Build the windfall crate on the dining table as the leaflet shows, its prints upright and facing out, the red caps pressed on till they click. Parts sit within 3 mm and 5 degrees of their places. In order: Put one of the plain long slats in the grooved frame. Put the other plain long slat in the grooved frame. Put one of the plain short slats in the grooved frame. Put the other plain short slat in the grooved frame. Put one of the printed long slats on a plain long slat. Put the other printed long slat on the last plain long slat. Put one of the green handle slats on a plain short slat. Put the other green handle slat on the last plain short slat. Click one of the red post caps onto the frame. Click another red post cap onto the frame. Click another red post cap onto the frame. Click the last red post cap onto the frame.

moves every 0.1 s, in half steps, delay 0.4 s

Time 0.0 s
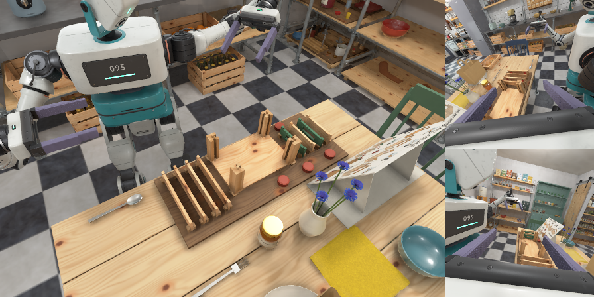C550 R419617376586509551551494414128e333667383 L518616449454550426420512558128e516634542

hold
R500496500 L500496500
R500486500e500486500 L500486500e500486500
R500472500e500472500 L500474500e498472501
R500460500e500462500 L500462500e500462500
R500452500e501454497 L500452500e503456497
R500450500e501452497 L500448500e505452496
R500452500e501454497 L500452500e502454499
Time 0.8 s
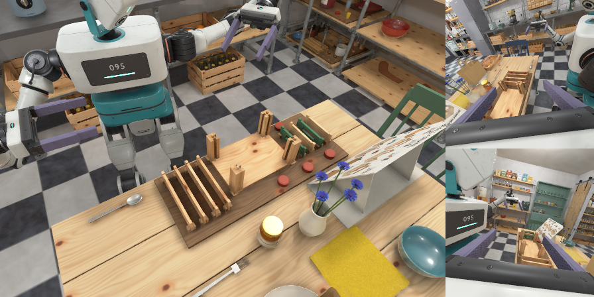C550 R419614376586509551551494414128e333666382 L518613449454550426420512558128e516633541

R500456500e499458498 L500458500e500458500
R500462500e498462501 L500462500e500462500
R500464500e499464503 L500462500e500462500
R500462500e501462502 L500462500e498462501
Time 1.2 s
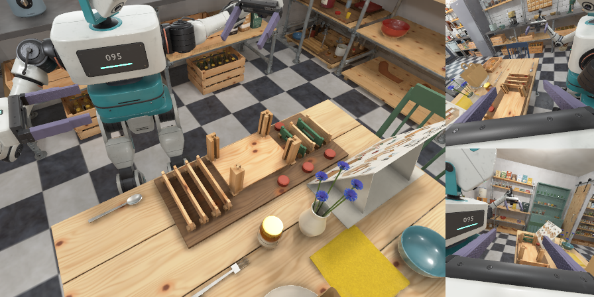C550 R419604376586509551551494414128e333656382 L518603449454550427420512558128e517623541

R500460500e500460500 L500460500e500460500
R500462500e500462500 L500462500e498462501
R500462500e500462500 L500462500e500462500
R500462500e501462502 L500462500e500462500
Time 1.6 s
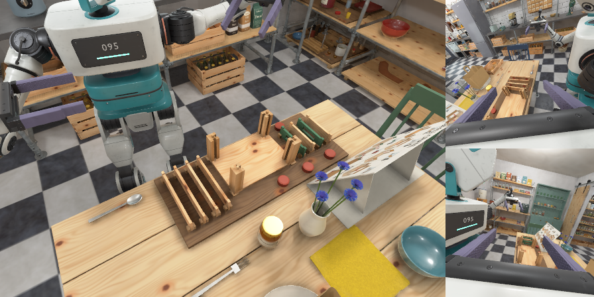C550 R419595376586509551551494414128e333647382 L518594449454550427420512558128e517614541

R500464500e499462503 L500464500e496462501
R500474500e498468505 L500474500e493466505
R500486500e498482505 L500486500e495480504
hold
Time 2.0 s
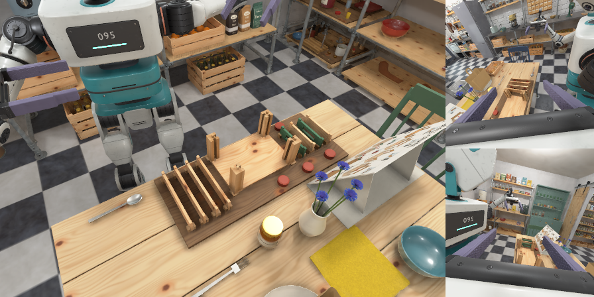C550 R419587376586509551551494414128e333639382 L518585449454550426420512558128e516605541

hold
hold
hold
hold
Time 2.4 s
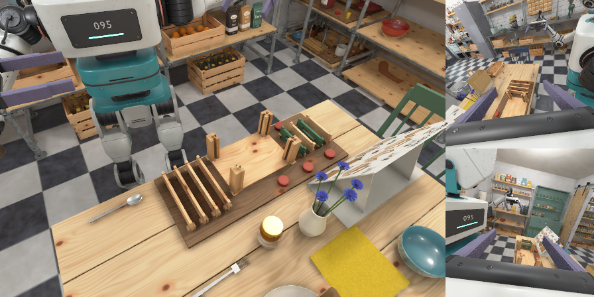C550 R419582376586509551551494414128e333632383 L518581449454550426420512558128e516599542

R500500500 B502500504
B507500515
B513500530
B519501543
R504500499 B524501555
L501500502 B528502564
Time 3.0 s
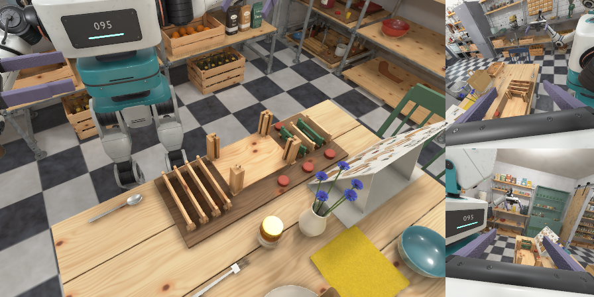C550 R420582376585509552552494415128e335632380 L519581450455550426419512558128e515599542

L501500502 B530502569
B531502571
B531502571
B530502567
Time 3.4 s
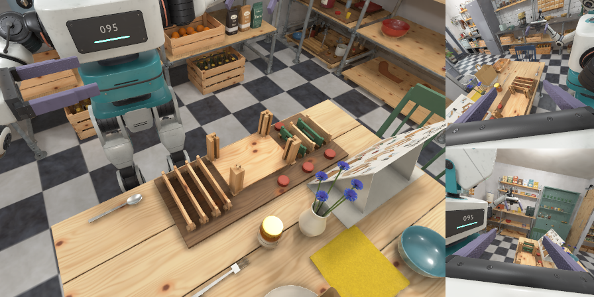C550 R437582370577509563564494423128e355632361 L525581458466550420412512545128e506599550

B526501560
B522501550
B516501538
L500500500 B510501524
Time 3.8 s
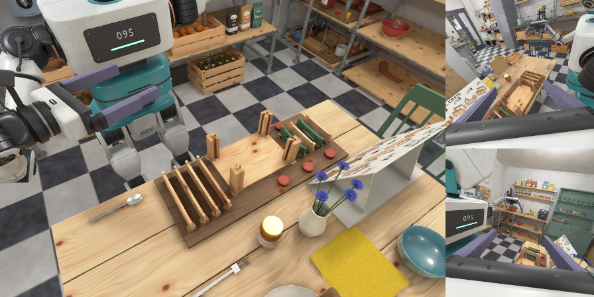C550 R461582367563509577577494437128e378632344 L530581469482550415405512528128e496599556

B504500510
R496498499 L499500498
hold
hold
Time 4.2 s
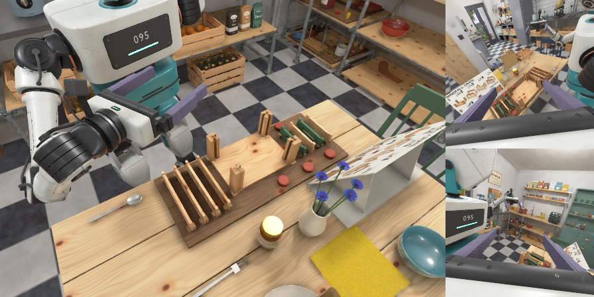C550 R483582368550509586587495451128e405632331 L534581480496550413401512511128e486599560

L500500500
hold
hold
hold
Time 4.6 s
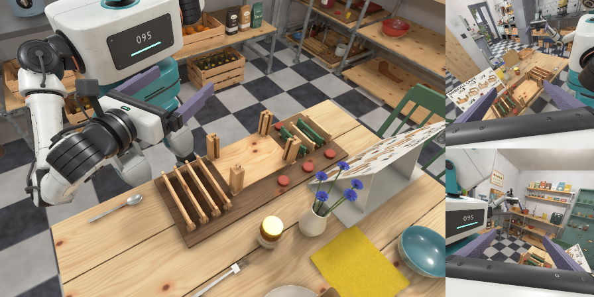C550 R483582368549509587587494451128e405632331 L534581481497550413401512511128e486599560

hold
L502500499
L509502497503498501500
L527508493504496505500
L544514487507492508500e534488494
L561522481510488511500e551486488
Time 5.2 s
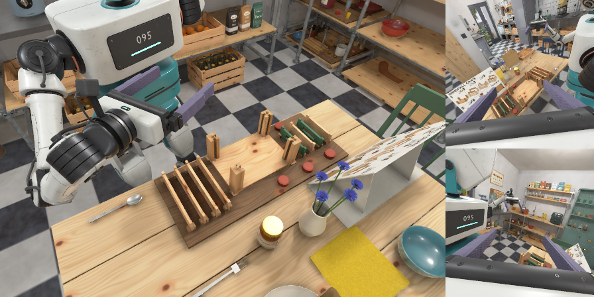C550 R483582368549509587587494451128e405632331 L534581481497550413401512511128e486599560

L578530475514484514500e560482485
L592540465518482515500e569476480
L602552458521480516500e579478472
L607562449523476517500e585480464
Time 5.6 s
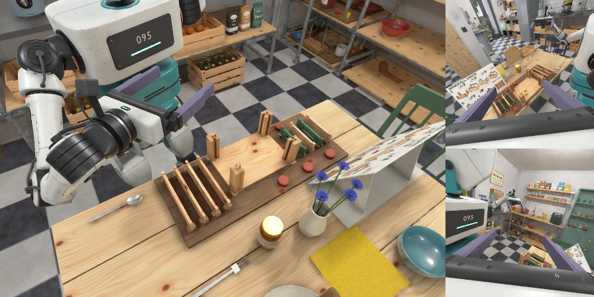C550 R483582368549509587587494451128e405632331 L541583478498553415400507507128e490597559

L610574444525474517500e585480453
L610584438526474514500e586484444
L605596436527474512500
L597602432529474509500
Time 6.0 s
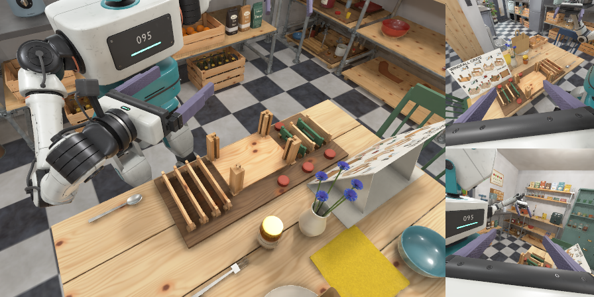C550 R483582368549509587587494451128e405632331 L562593470501565424400494494128e505592555

L586606431527474505500
L574606434526478501500
L562602436525480500500
L549596440523482498500
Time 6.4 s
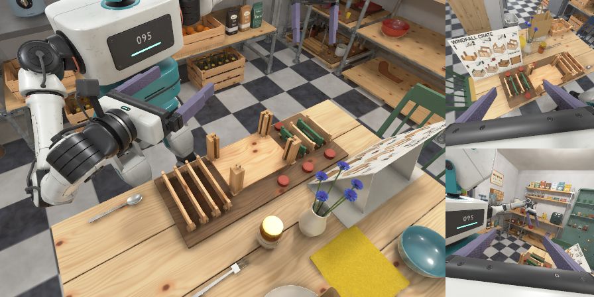C550 R483582368549509587587494451128e405632331 L584612457505579439405486474128e524589542

L538588446520486497500
L528576454517488494500
L521562463513490493500
L513546472509494495500
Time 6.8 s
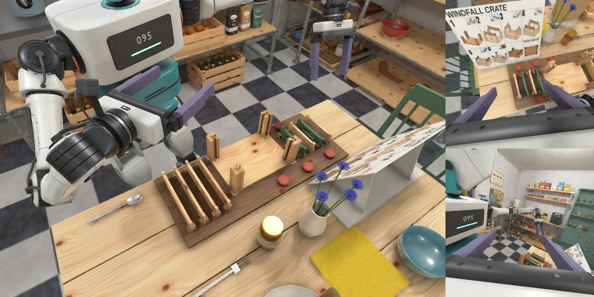C550 R483582368549509587587494451128e405632331 L601637440512590459411491455128e542593521

L507528483506498498500
L504512492
L501504497
hold
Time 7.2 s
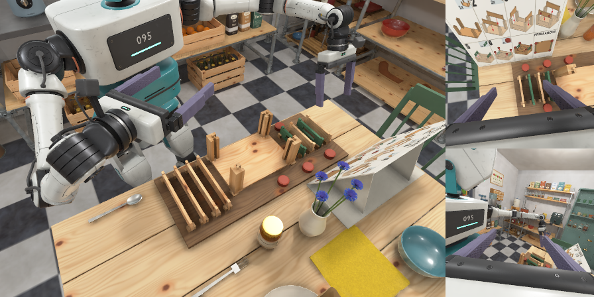C550 R483582368549509587587494451128e405632331 L605650432516594469414498449128e546596512

hold
hold
R504512501500508506460 L501524502502498499460
R511524500500518511460 L501548502501498497460
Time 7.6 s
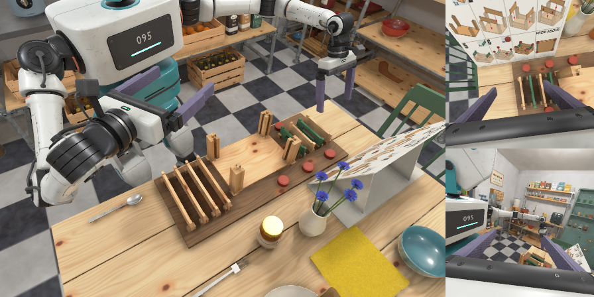C550 R483582368549509587587494451128e405632331 L606653431517594470414500449128e547597509

R515534499501526515460 L498552501499500498460
R516538498502530516500 L500542500
R516542498500530519500 L500524500500500500460
R516542498500530519460 L500508500500500500460
R516542498500532519460 L500500500500500500460
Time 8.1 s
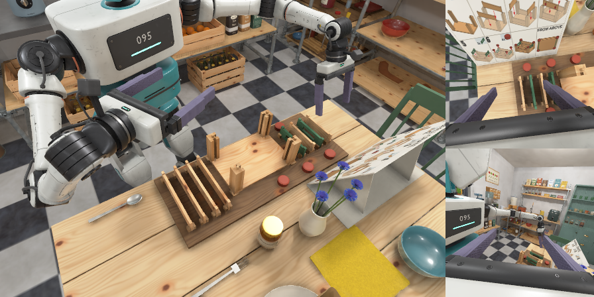C550 R485584368554511583584498445128e402633331 L606658431518594471415501448128e547599509

R516542497500532519460 L500500500500500500470
R514542497500530519500
R514542497500530519500
R514542497500530517500
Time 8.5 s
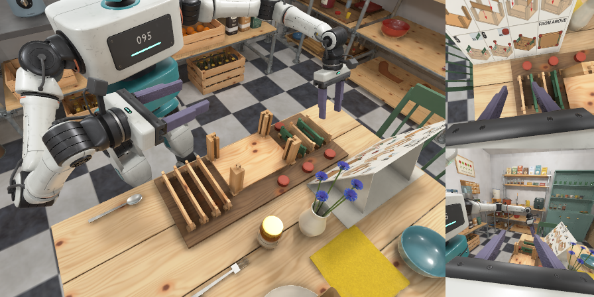C550 R488593368570519569569509428067e391636332 L606664431518594471414501448057e546601509

R512542498500532517500
R511544496500532519500
R511542496500530519500
R511542496502530518500
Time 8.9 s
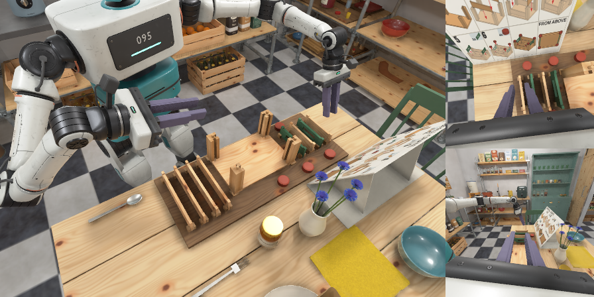C550 R492602367581530551548518414027e383634331 L606664431518594471414501448027e546601509

R512542498502532518500
R509544497500532519500
R509542497500530519500
R509542497500530519500
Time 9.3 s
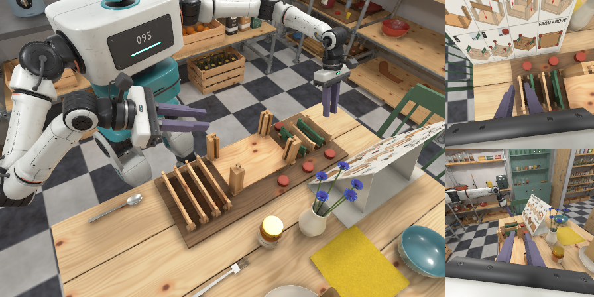C550 R495613366586543529520523405027e382632330 L606664431518594471414501448027e546601509

R508542497500532519500
R508542497500532519500
R508542497500532519500
R506542498501530521500
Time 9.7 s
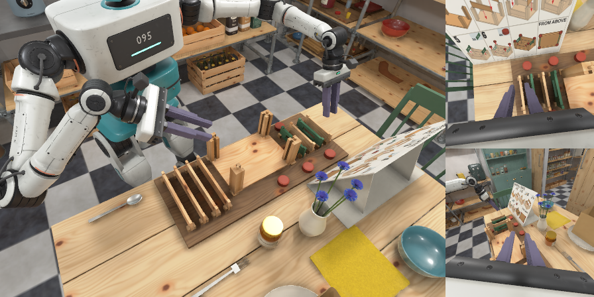C550 R497622366583554509494525403027e392633330 L606664431518594471414501448027e546601509

R506542498501530521500e563492512
R506542498500532519500e560480507
R504542499500532519500e559474505
R504542499500530519500e558474507
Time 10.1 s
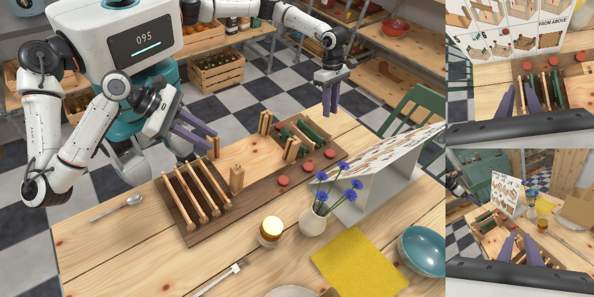C550 R499631365576564492471523407027e403634332 L606664431518594471414501448027e546601509

R504540499500530519500e555476510
R504540501500530519500e554476515
R503540501502530518500e550476516
R503540501502530518500e550470514
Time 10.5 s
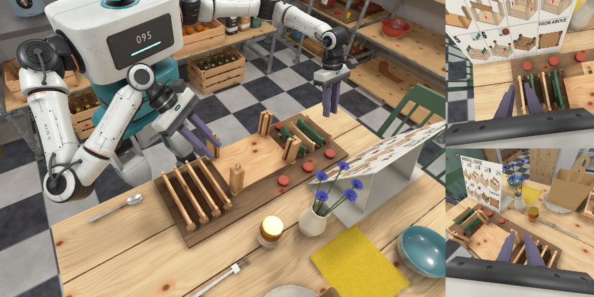C550 R500640365562575476446518417027e416630333 L606664431518594471414501448027e546600509

R503538501500530519500e548460511
R501530502501524515500e537462508
R501522502501518510500e524474507
Re512488504
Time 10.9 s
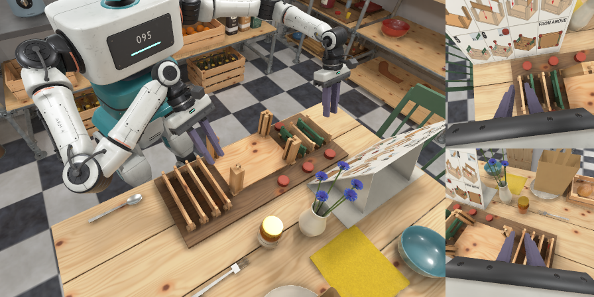C550 R501649365544582464427509432027e428625336 L606664431518594471414501448027e546600509

R500504500501502502500
hold
hold
hold
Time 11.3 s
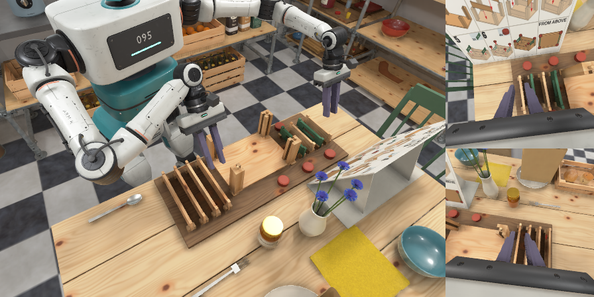C550 R501656365527586457415501448027e436618338 L606664431518594471414501448027e546600509

R500524500e495490491
R502550499e493480486
R501570497e492476484
R501584497e495476487
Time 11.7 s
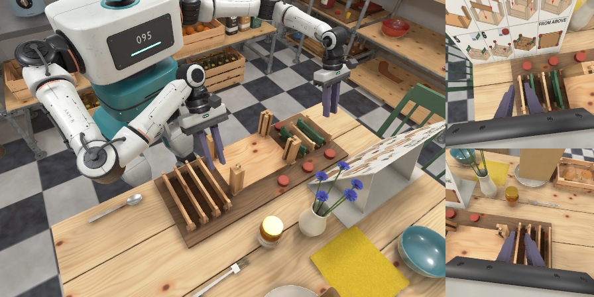C550 R501656365526587457414500448027e437618338 L606664431518594471414501448027e546600509

R501586496e498490494
R501582497e496512501
R500576500
R498566501
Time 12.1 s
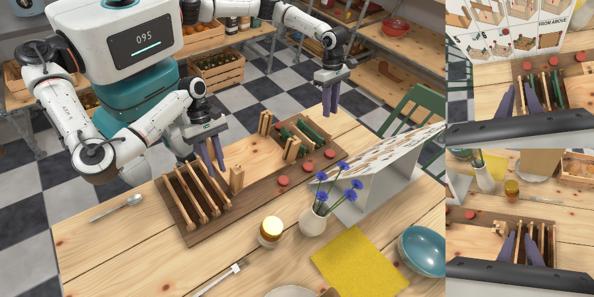C550 R501668364526586457414500448027e436614336 L606664431518594471414501448027e546600509

R498548501
R501530502
R501514502
hold
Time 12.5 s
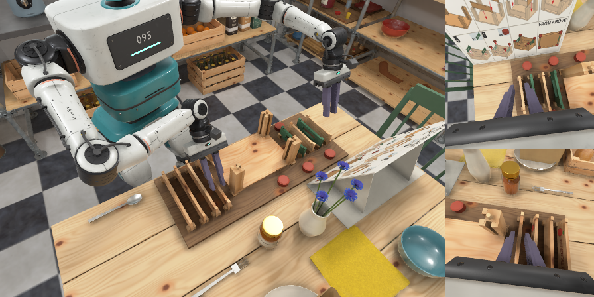C550 R501686364525587457414500449027e435616337 L606664431518594471414501448027e546600509

hold
R500500500500500500473
hold
hold
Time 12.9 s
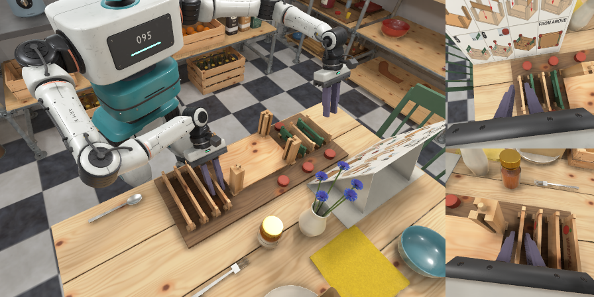C550 R501692364526587457414500448027e435619338 L606664431518594471414501448027e546600509

hold
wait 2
R500496500
R500482500
R500462500
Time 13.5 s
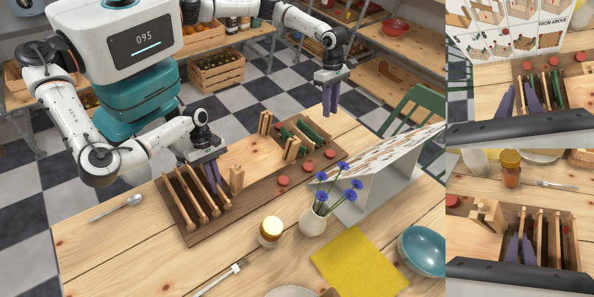C550 R501692364526587457414500448008e435620338 L606664431518594471414501448027e546600509

R500444500
R500432500
R499420498
R499412498e509450490
R500410500e514428491
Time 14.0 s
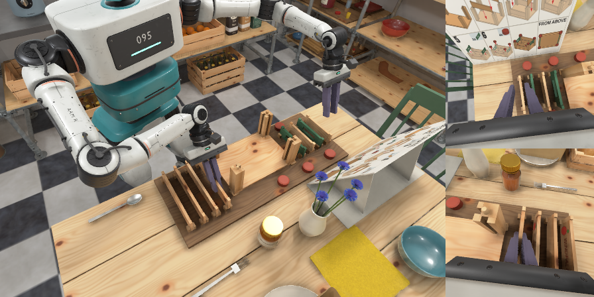C550 R501687364526587457414500448008e435618337 L606664431518594471414501448027e546600509

R501414502e513428493
R500430500e507440495
R500452500e502444495
R500474500
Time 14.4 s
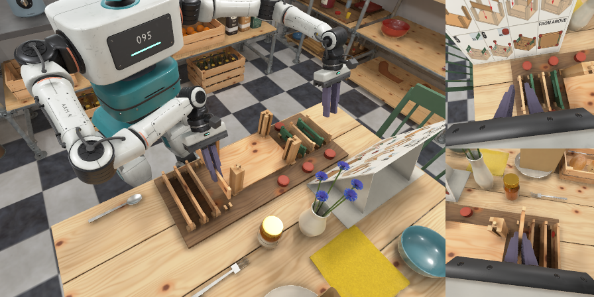C550 R501670364526587457414500448008e436609335 L606664431518594471414501448027e546600509

R500492500
hold
hold
R512500504500490500500
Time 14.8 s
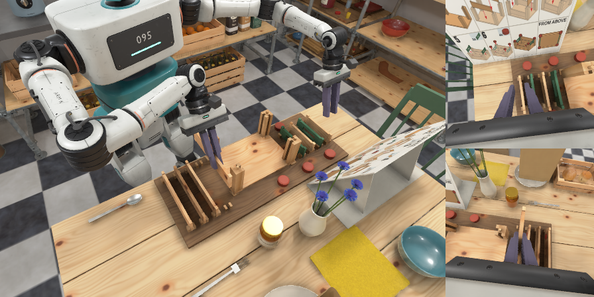C550 R501655364526587457414500448008e437595334 L606664431518594471414501448027e546601509

R525498510500478500500
R535496515500470500500
R540496518499466498500
R541496520499464498500
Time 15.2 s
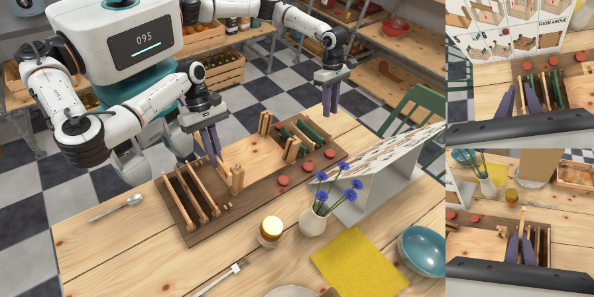C550 R501654364526587458415500448008e438594334 L606664431518594471414501448027e546601509

R541496520500464500500
R541496520502464499500
R541498520502464499500
R540498518500464500500
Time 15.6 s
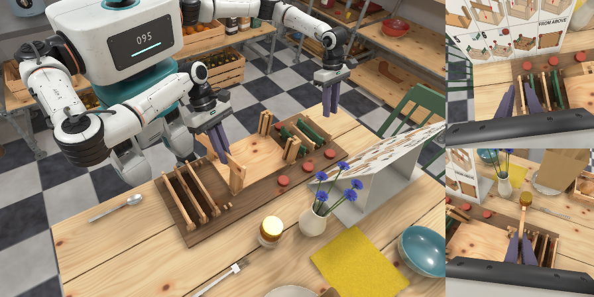C550 R509654368535586464429500429008e438593334 L606664431518594471414501448027e546601509

R539496520500462500500
R540496522501464497500
R539496520501464497500
R539496520500464500500e506496504
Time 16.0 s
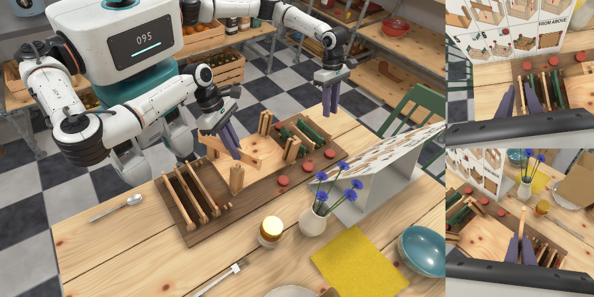C550 R518653372543587475451500413008e438593334 L606664431518594471414501448027e546601509

R539496520500464500500e506496504
R537496521500464500500e506500504
R537498521502464499500e509506507
R537496521502464499500e515504512
